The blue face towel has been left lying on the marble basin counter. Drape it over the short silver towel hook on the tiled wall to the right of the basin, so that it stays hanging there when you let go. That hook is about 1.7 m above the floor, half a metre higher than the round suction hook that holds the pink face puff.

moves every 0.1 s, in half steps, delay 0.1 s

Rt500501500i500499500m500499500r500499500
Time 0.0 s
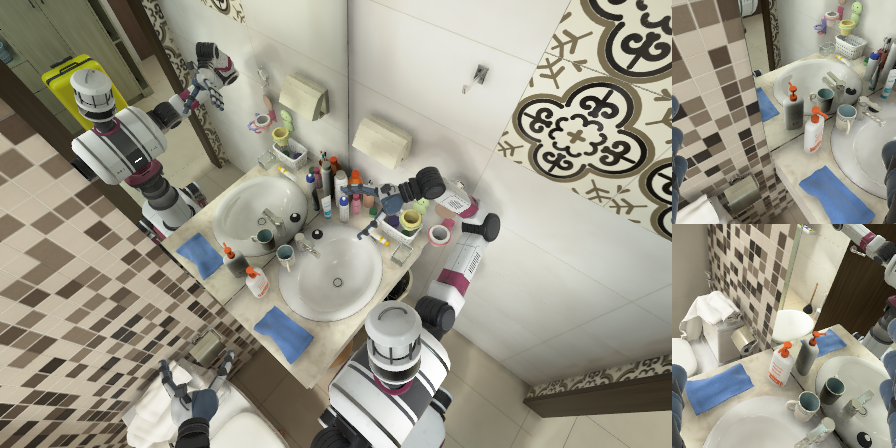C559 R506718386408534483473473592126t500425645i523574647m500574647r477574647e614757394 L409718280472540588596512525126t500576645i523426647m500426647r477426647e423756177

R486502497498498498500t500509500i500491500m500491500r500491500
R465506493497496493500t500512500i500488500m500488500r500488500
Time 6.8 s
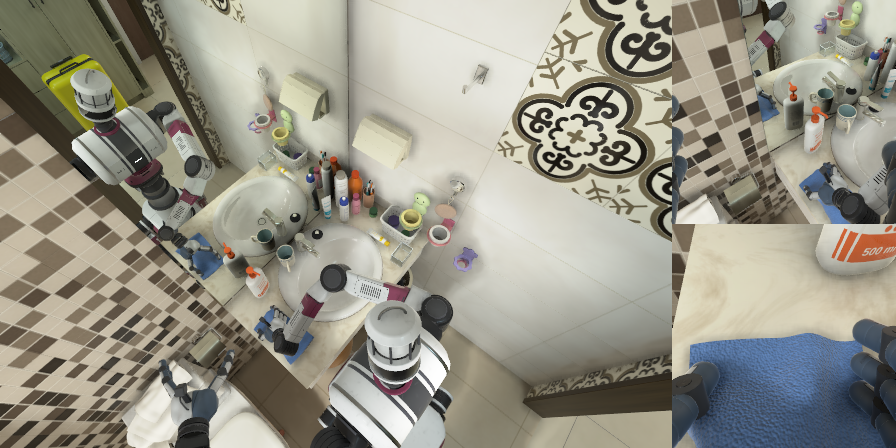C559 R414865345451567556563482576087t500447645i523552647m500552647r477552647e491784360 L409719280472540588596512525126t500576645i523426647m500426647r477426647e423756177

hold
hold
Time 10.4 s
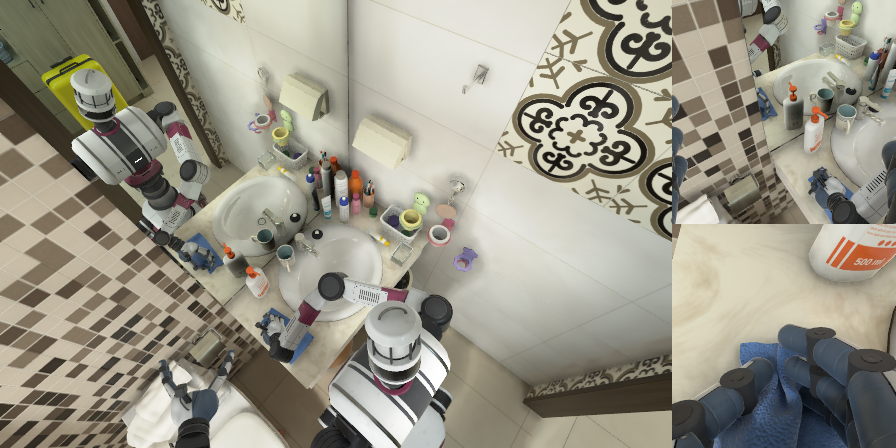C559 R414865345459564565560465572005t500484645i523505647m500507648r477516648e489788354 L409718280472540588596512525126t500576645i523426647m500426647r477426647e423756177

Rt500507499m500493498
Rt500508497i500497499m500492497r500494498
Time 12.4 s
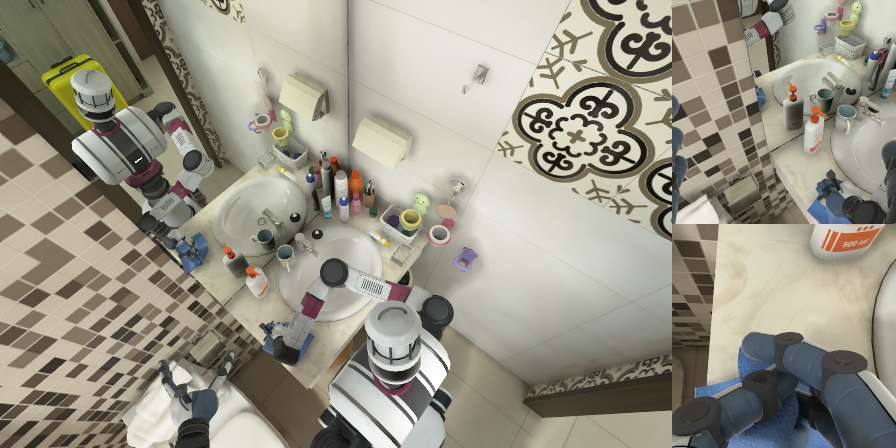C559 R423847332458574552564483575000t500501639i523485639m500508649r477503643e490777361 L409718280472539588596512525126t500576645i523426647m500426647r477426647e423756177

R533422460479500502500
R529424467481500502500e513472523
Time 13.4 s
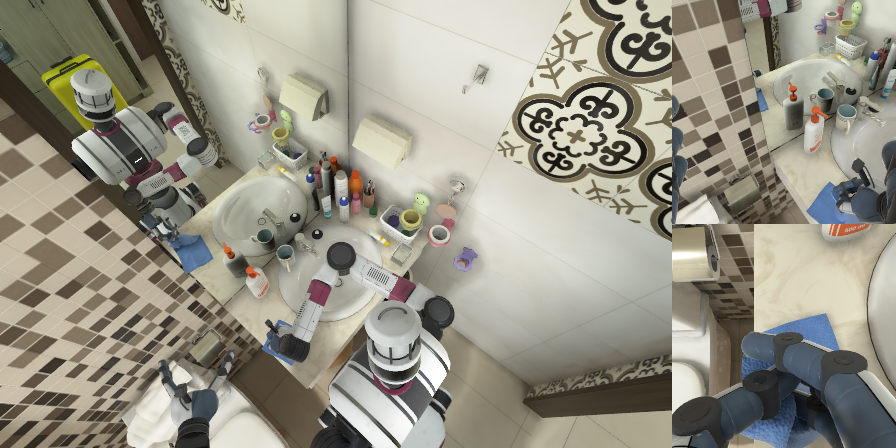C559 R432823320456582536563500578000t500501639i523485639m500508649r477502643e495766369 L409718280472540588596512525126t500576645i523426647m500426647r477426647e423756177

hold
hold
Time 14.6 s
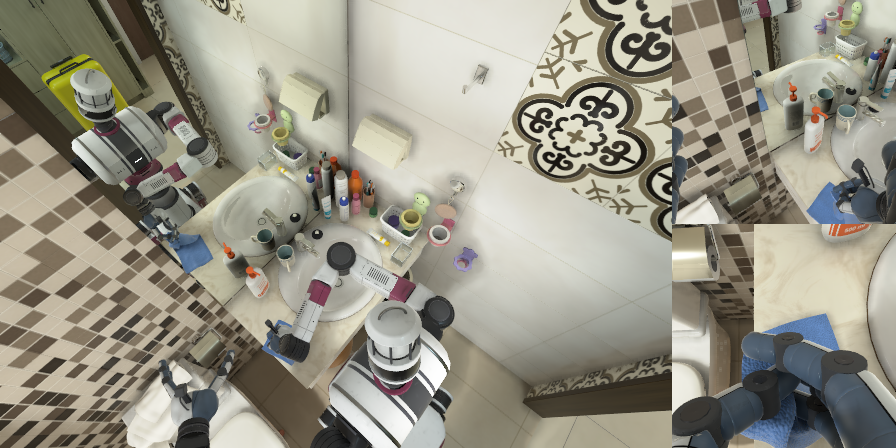C559 R432823320456582536563500578000t500501639i523485639m500508649r477502643e495766369 L409718280472540588596512525126t500576645i523426647m500426647r477426647e423756177

E468455
E445422
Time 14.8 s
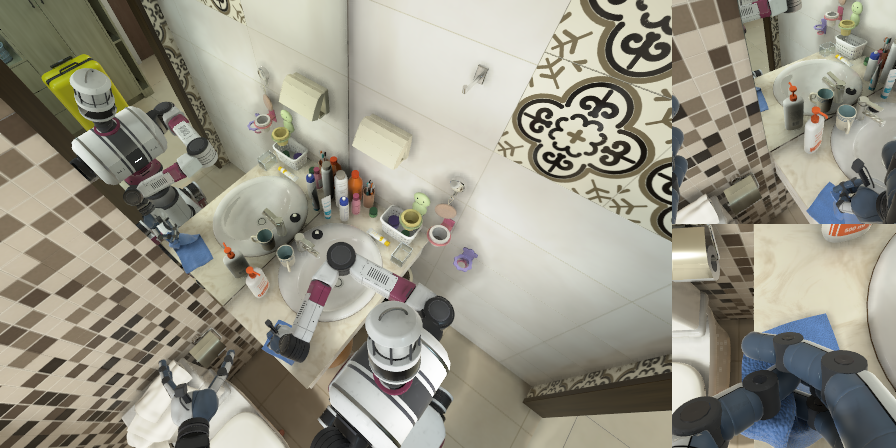C559 R432823320456582536563500578000t500501639i523485639m500508649r477502643e495766369 L409718280472540588596512525126t500576645i523426647m500426647r477426647e423756177

E429401
E428399
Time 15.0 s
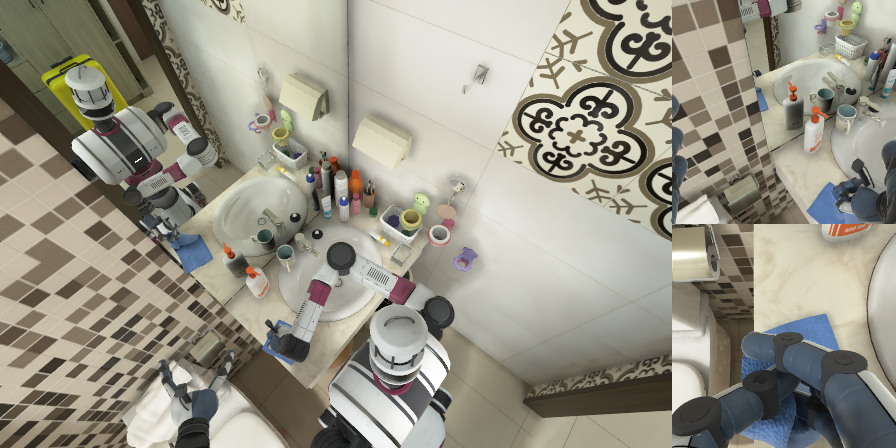C559 R432823320456582536563500578000t500501639i523485639m500508649r477502643e495766369 L409718280472540588596512525126t500576645i523426647m500426647r477426647e423756177

E442418
E465451
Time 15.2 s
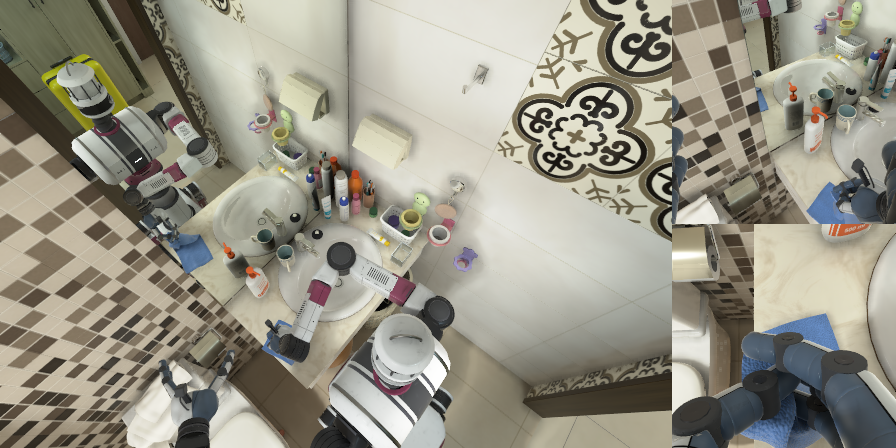C559 R432823320456582536563500578000t500501639i523485639m500508649r477502643e495766369 L409718280472540588596512525126t500576645i523426647m500426647r477426647e423756177

hold
hold
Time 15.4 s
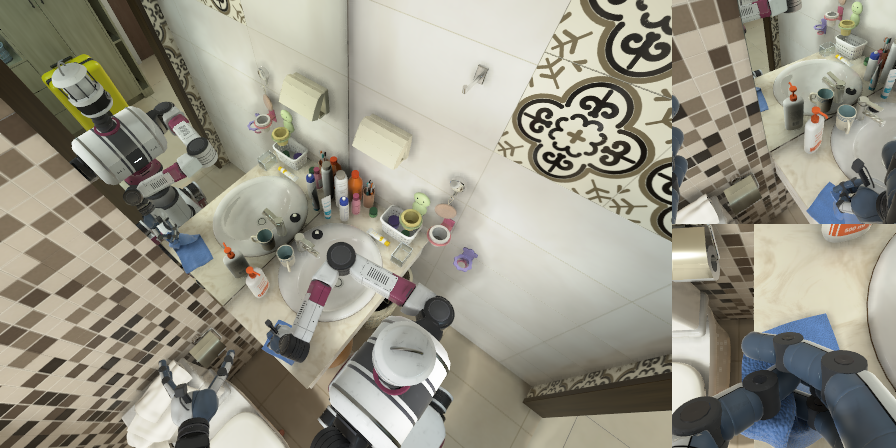C559 R432823320456582536563500578000t500501639i523485639m500508649r477502643e495766369 L409718280472540588596512525126t500576645i523426647m500426647r477426647e423756177

hold
hold
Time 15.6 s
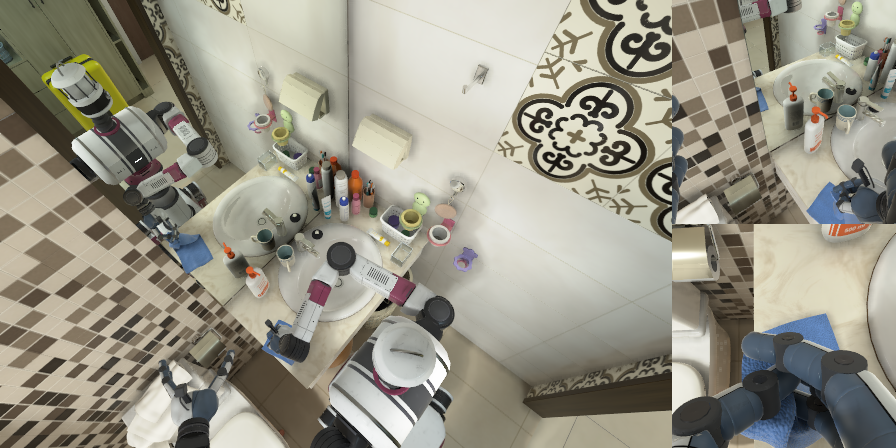C559 R432823320456582536563500578000t500501639i523485639m500508649r477502643e495766369 L409718280472540588596512525126t500576645i523426647m500426647r477426647e423756177

hold
hold
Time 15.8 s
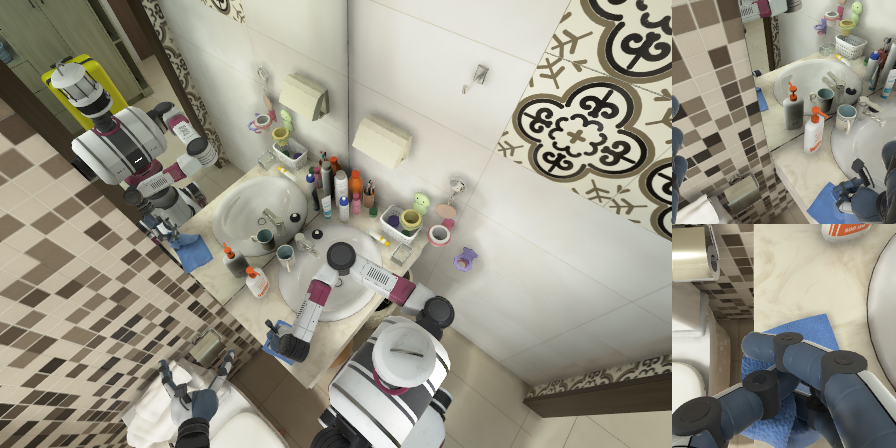C559 R432823320456582536563500578000t500501639i523485639m500508649r477502643e495766369 L409718280472540588596512525126t500576645i523426647m500426647r477426647e423756177

R507478495496500501500
R516454489492498502500
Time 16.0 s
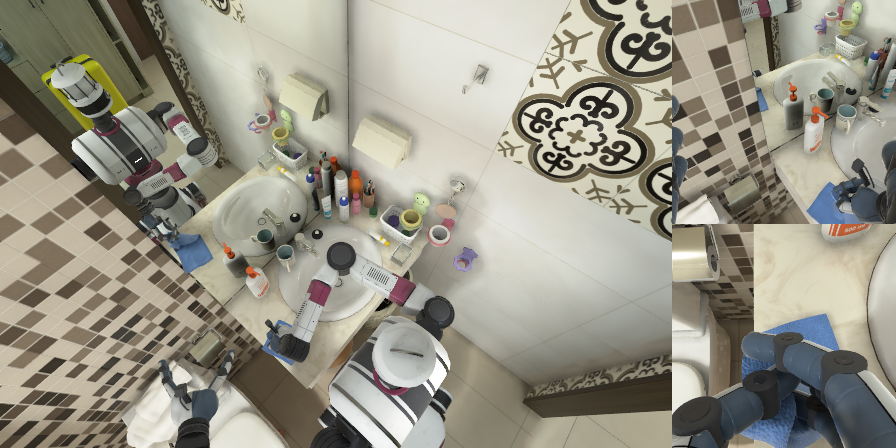C559 R433823320456582536563500578000t500501639i523485639m500508649r477502643e495766369 L409718280472540588596512525126t500576645i523426647m500426647r477426647e423756177

R522432488490494502500
R527416491488492502500e524468528
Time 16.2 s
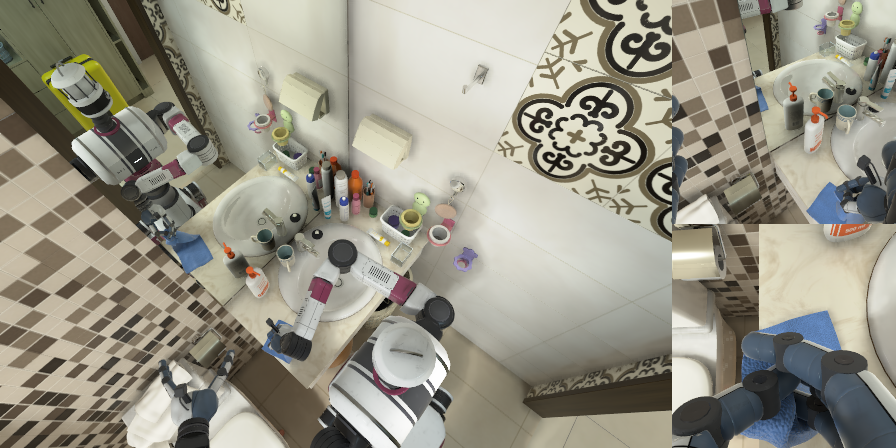C559 R435817319455583532562503578000t500501639i523485639m500508649r477502643e496764371 L409718280472539588596512525126t500576645i523426647m500426647r477426647e423756177

R530404496488488502500e531462533
R531398504488486502500e535460534
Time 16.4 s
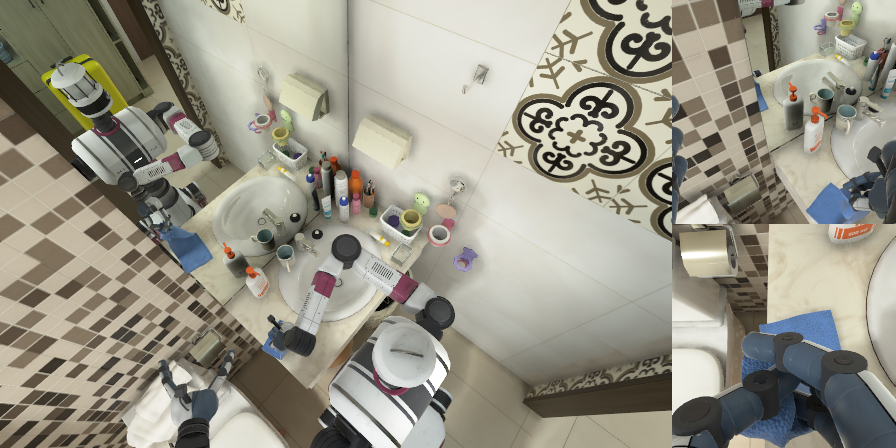C559 R438807318453584527559508580000t500501639i523485639m500508649r477502643e498760373 L409718280472539588596512525126t500576645i523426647m500426647r477426647e423756177

R531396512491486504500e540462537
R529398523495484505500
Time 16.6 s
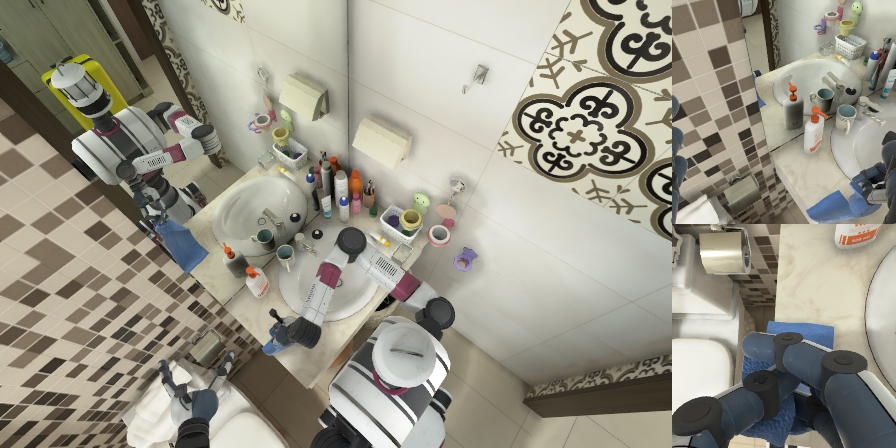C559 R441796318450584521554512583000t500502639i523485639m500508649r477502643e502756377 L409718280473539588596512525126t500576645i523426647m500426647r477426647e423756177

R529400533499484504500
R528402541501484506500
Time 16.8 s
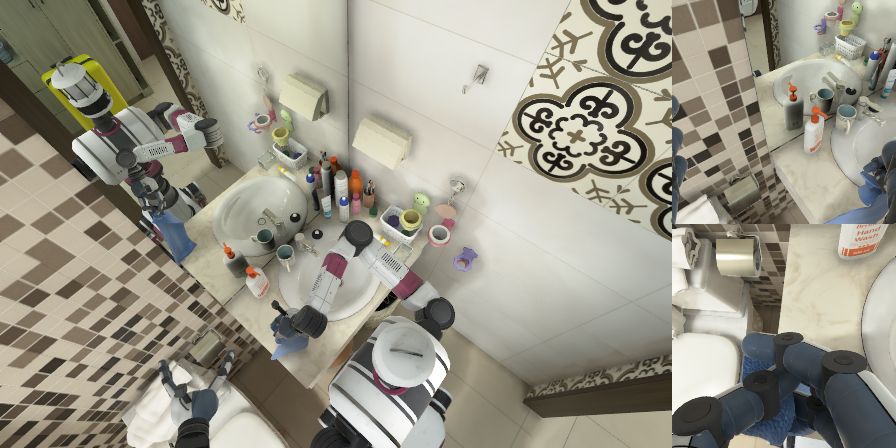C559 R444785321447583517549514586000t500502639i523485639m500508649r477502643e507752381 L409718280473539588596512525126t500576645i523426647m500426647r477426647e423756177

R525406548503484507500
R525410554506484509500e559482540
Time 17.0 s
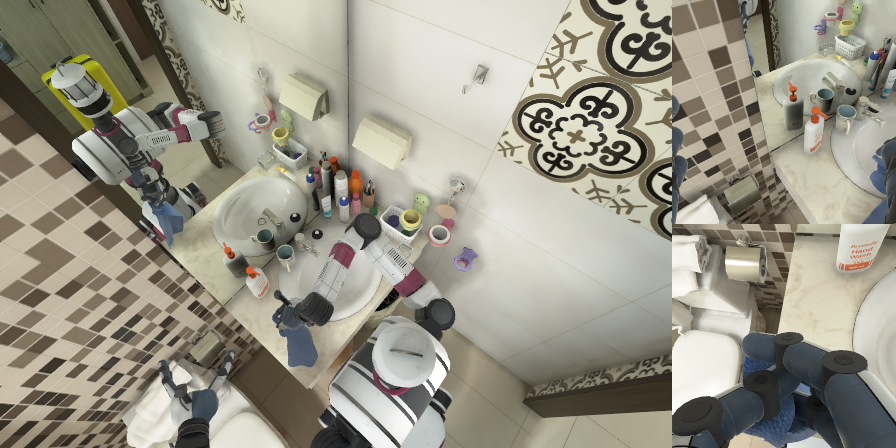C559 R447775325444582514543515589000t500502639i523485639m500508649r477501643e513747385 L409718280473539588596512525126t500576645i523426647m500426647r477426647e423756177

R526414560506484509500
R528418564508486509500
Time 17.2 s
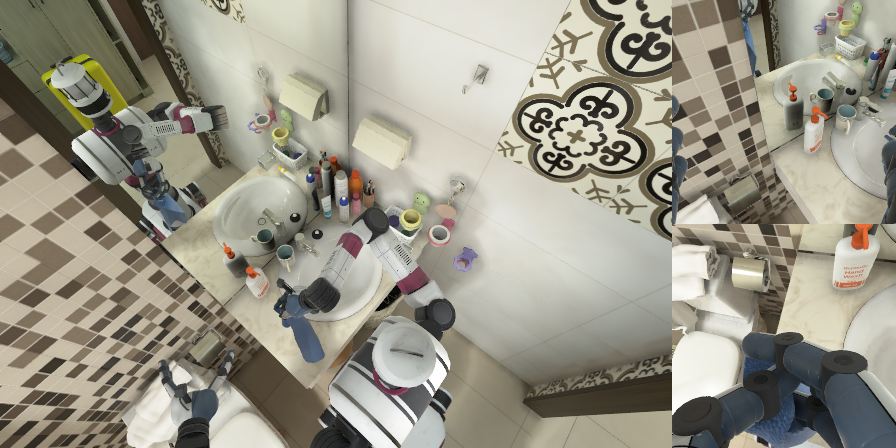C559 R450765331440579512537514592000t500502639i523485639m500508649r477501643e520745389 L409718280472539588596512525126t500576645i523426647m500426647r477426647e423756177

R527420568510488510500
R528422570510490512500
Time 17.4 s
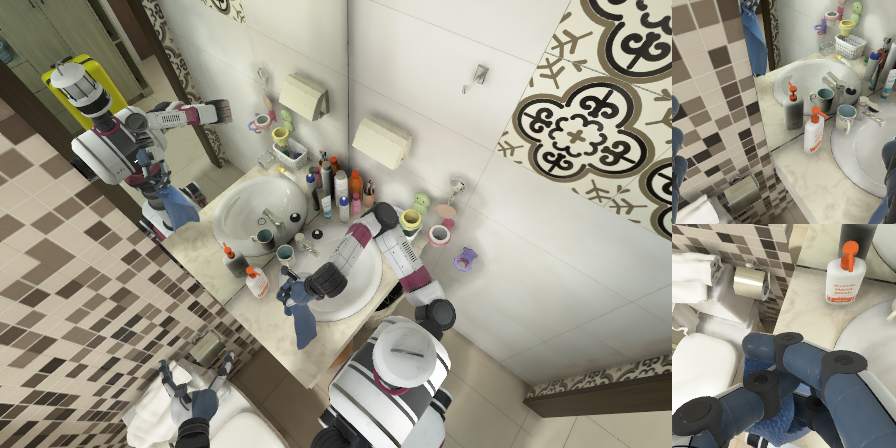C559 R453754340436576511531512594000t500502639i523485639m500508649r477501642e530742395 L409718280472539588596512525126t500576645i523426647m500426647r477426647e423756177

R530426572512492512500e578478526
R532428573512494512500r500494497e583474521
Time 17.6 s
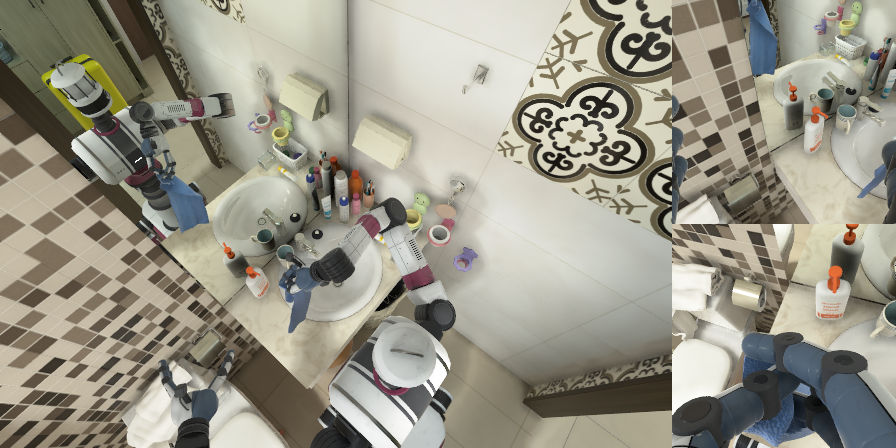C559 R456748346433573512528510596000t500502639i523485639m500508649r477500642e534742396 L409718280473539588596512525126t500576645i523426647m500426647r477426647e423756177

R534428573513496514500e573488519
R535430575515498513500
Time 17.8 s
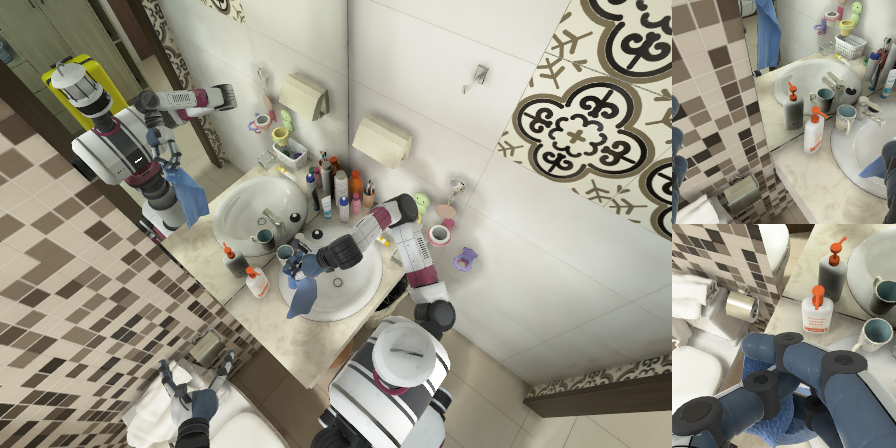C559 R459740354430570514525506596000t500502639i523485639m500508649r477500642e543739399 L409718280472539588596512525126t500576645i523426647m500426647r477426647e423756177

R537434576515500513500
R539436576515502515500
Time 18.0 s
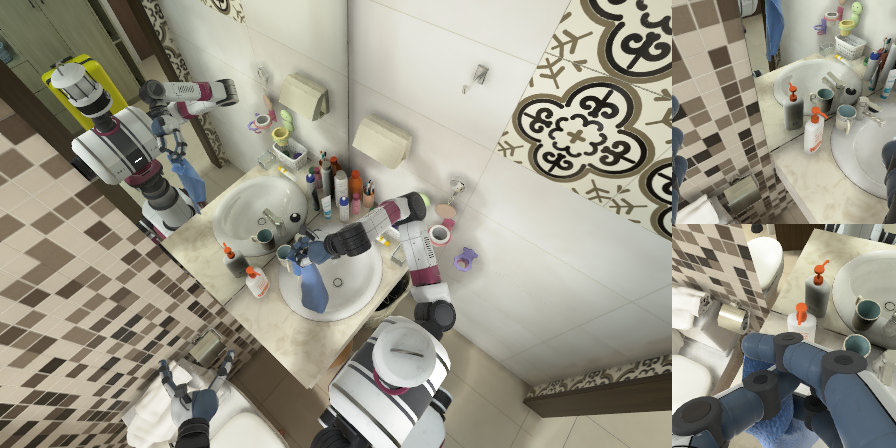C559 R463733362426565517524502597000t500502639i523485639m500508649r477500642e550739400 L409718280472539588596512525126t500576645i523426647m500426647r477426647e423756177

R543436573515506515500
R544436573517508515500e571488501
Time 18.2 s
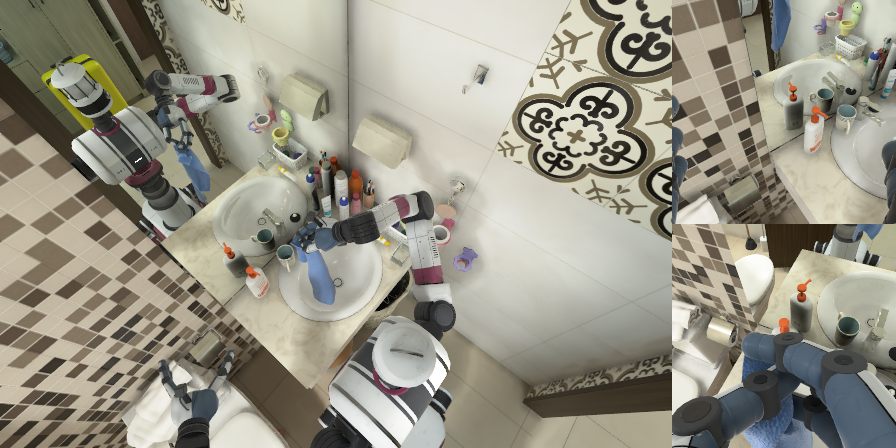C559 R468726370423560521525498597000t500502639i523485639m500508649r477499642e557739402 L409718280473539588596512525126t500576645i523426647m500426647r477426647e423756177

R546438573517510515500e571490499
R550440572515512515500e559502501
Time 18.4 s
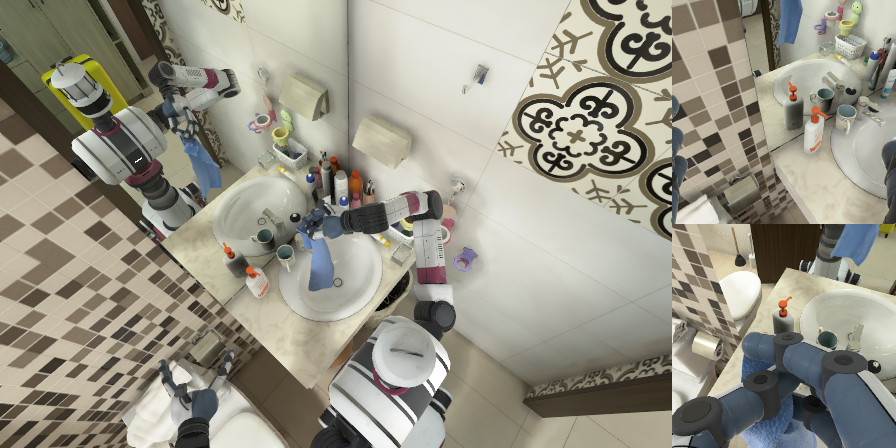C559 R472719378420554527528494596000t500502639i523485639m500508649r477499641e564738402 L409718280473539588596512525126t500576645i523426647m500426647r477426647e423756177

R552440571518516517500e549510503
R554440571518518517500
